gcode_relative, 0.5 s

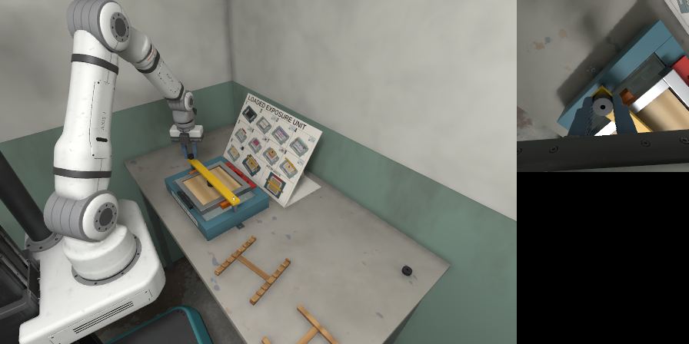R 407 326 121, 0 0 -100, 83 -56 0, 25. Base. Camera 164 -589 735, 40 68 -61, 86 -52 -1

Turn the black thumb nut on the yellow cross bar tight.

G91 G1 X0.0 Y0.0 Z0.0 A0.0 B0.0 C-0.2 S39.7
